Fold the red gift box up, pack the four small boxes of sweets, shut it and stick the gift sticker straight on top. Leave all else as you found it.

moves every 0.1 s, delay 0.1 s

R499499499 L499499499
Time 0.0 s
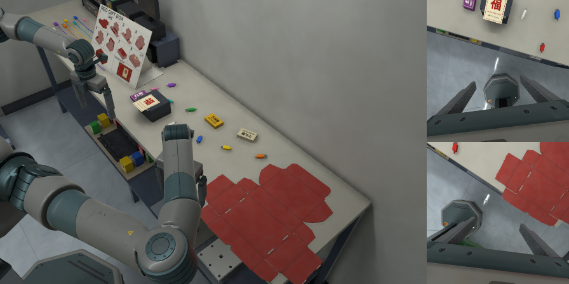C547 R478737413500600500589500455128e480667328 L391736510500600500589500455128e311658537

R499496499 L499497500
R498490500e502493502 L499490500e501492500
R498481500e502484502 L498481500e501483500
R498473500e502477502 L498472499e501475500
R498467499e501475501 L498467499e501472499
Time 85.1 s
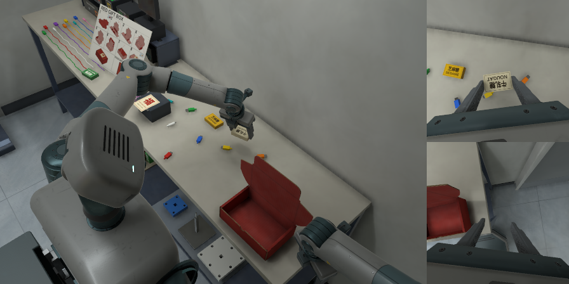C547 R574753361516598514538507408074e602659281 L531765511521592532584500446077e436677490

L464493431499510501500
L464493431499509501500
L464493431499509500500
L464493430499510500500e486500501
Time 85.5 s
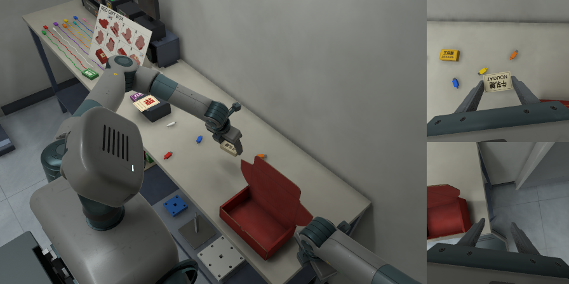C547 R574753361516598514538507408074e602659281 L518762484524592529577500436077e423676491

L466493430500510500500e495501500
L475494429500509501500
L489495429499508501500
L514498433
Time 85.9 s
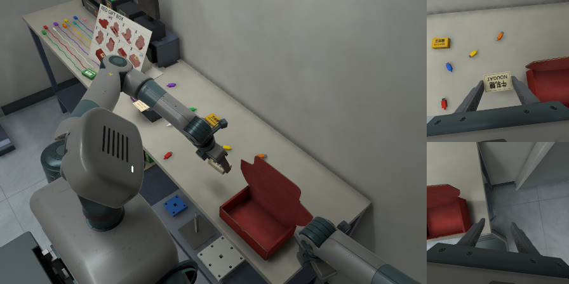C547 R574753361516598514538507408074e602659281 L508760464528592527570500429077e422676491

L536499439
L551501444
L555502446e583510473
L553506449
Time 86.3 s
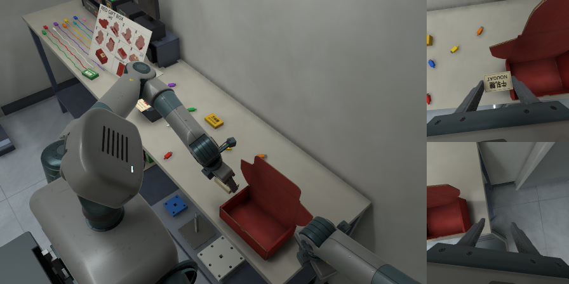C547 R574753361516598514538507408074e602659281 L517760442528593525567500426077e444680487

L548513455
L535528469500501499500
L521541484
L510546496
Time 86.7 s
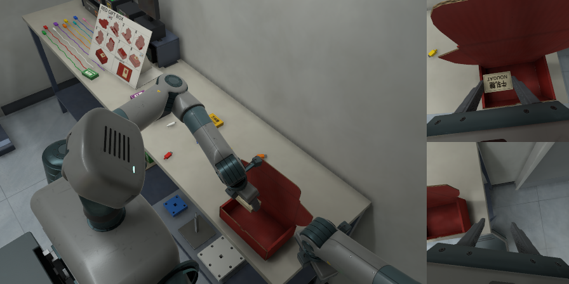C547 R574753361516598514538507408074e602659281 L535765426527593525567500426077e467685477

L503545501
L500537502
L499528501
L499517501
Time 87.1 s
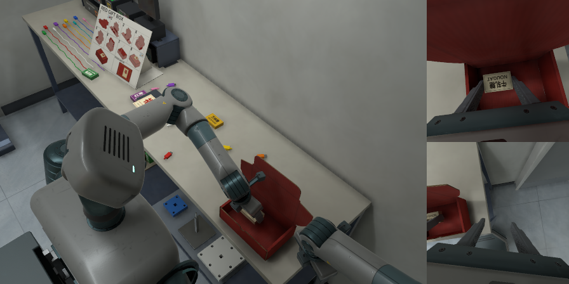C547 R574753361516598514538507408074e602659282 L538780426528593525566500425077e469695474

L499505500500500500513
L498488500
L496471499
L492452500
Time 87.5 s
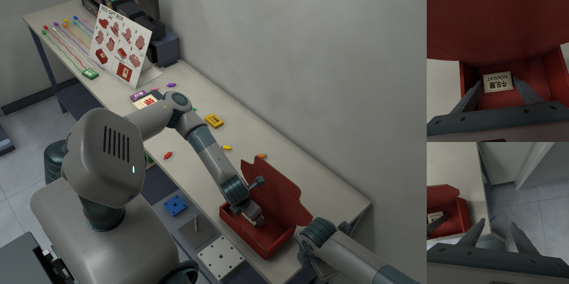C547 R574753361516598514538507408074e602659281 L538784426528593525566500425090e469697473

L486442503
L471447516
L457460530
L447476544
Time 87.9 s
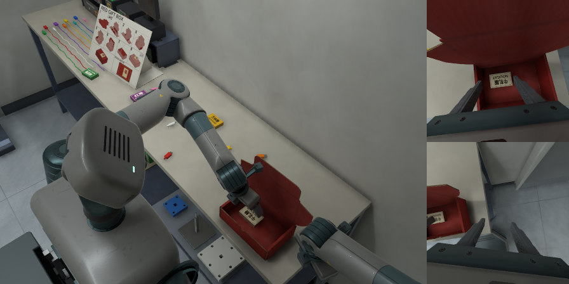C547 R574753361516598514538507408074e602659281 L534766427528593525566500425090e466687478

L447486552500500500495
L456494560
L468498567500500500495e428483518
L480500572
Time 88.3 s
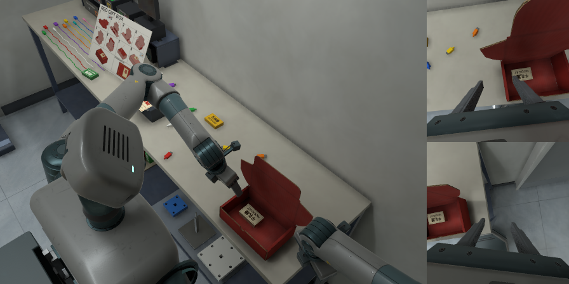C547 R574753361516598514538507408074e602659281 L517760444529593524566499425085e441680488

L488502575
L492501576501501500500
L492502577
L492502577501501500500
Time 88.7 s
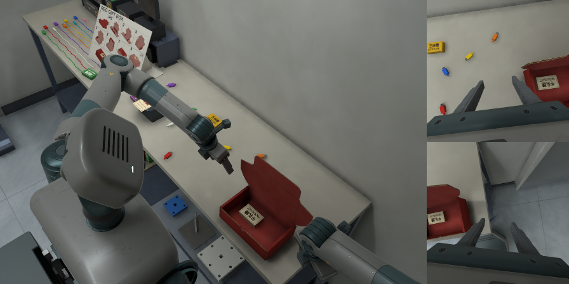C547 R574753361516598514538507408074e602659281 L511761469528593524566499425081e420675492

L492502576500501500500e474492500
L492501576500501500495e480492500
L492501576e487495499
L492501576501500500494e493499500
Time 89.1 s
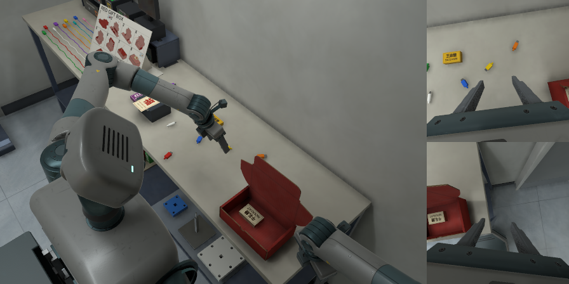C547 R574753361516598514538507408074e602660281 L508762499528593523565500424076e408672492

L493500576501501499500
L492502576
L493501576
L493506573
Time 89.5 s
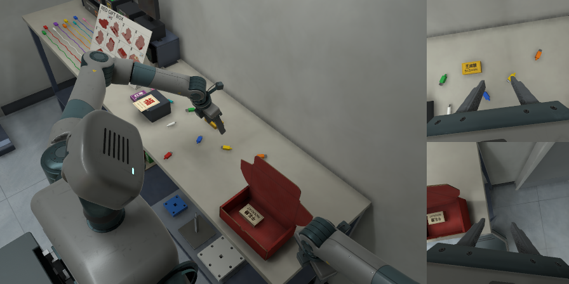C547 R574753361516598514538507408074e602660281 L506763526529593523564499423074e408673492

L493512568501501500530
L495519553
L496522537
L498517518
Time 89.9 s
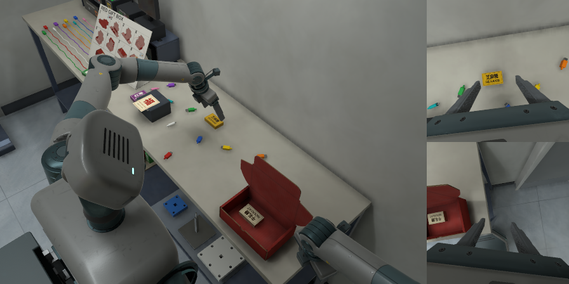C547 R574753361516598514538507408074e602660281 L504766547529593523563499422104e413676492

hold
hold
hold
hold
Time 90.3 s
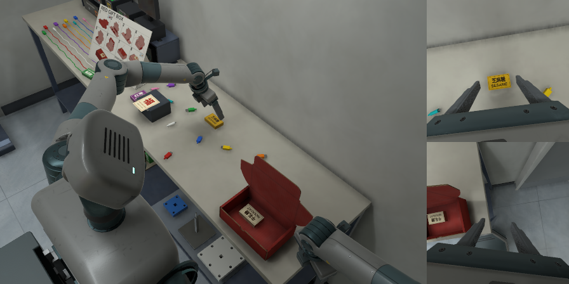C547 R574753361516598514538507408074e602660281 L503771552529593523563499422104e416679491

hold
hold
L500499499
L501499498
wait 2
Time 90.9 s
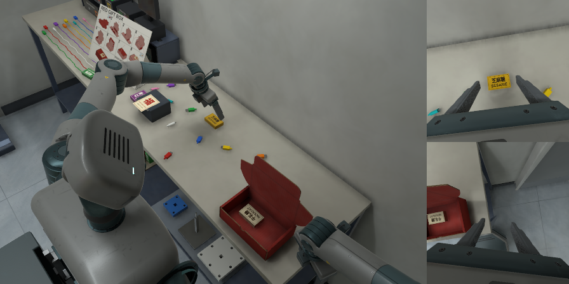C547 R574753361516598514538507408074e602660281 L503771552529593523563500422104e417680491

hold
L500513499500500500496
L500528498e514514497
L500538498
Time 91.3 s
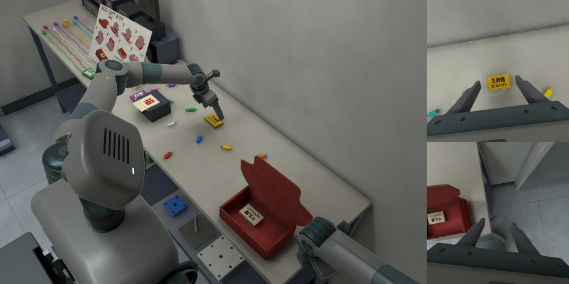C547 R574753361516598514538507408074e602660281 L504773552529593523563500422099e417680491

L500537498
L499526498
hold
hold
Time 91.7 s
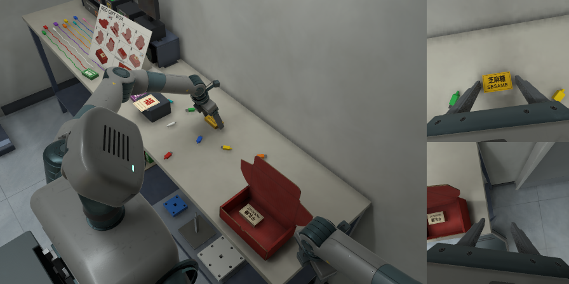C547 R574753361516598514538507408074e602659281 L504785552529593523563499422100e421686490

L499499499501500500495
hold
L500499499
L500498499500499500495
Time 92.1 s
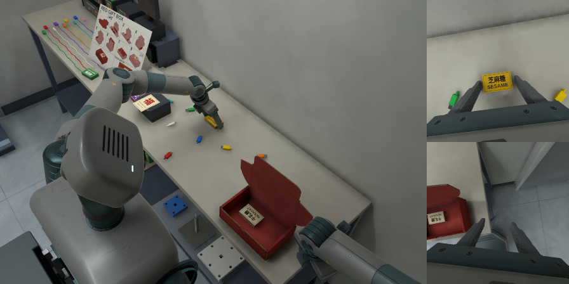C547 R574753361516598514538507408074e602659281 L504786552529593524563500422095e421687490

hold
L499498499500500500495
hold
L499499498500500500495
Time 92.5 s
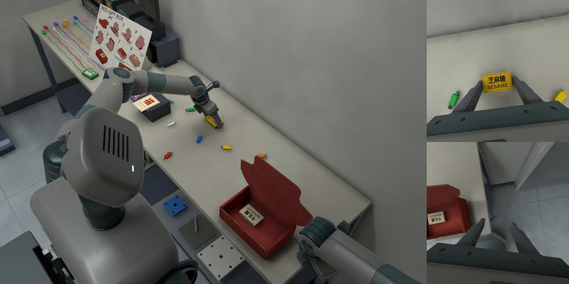C547 R574753361516598514538507408074e602659281 L504786552529593524563500423085e421687490

hold
L500499498500500500495
hold
L500498499500500500495
L500498499500500500504
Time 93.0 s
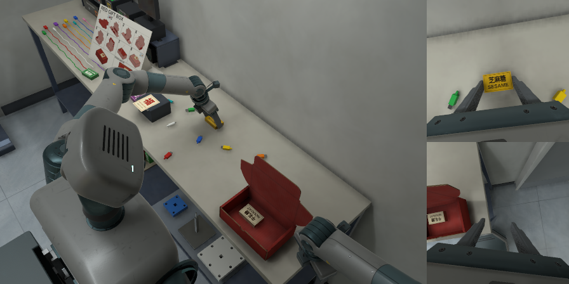C547 R574753361516598514538507408074e602659281 L504786552529593524563500423079e421687490

hold
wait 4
L498498499
hold
hold
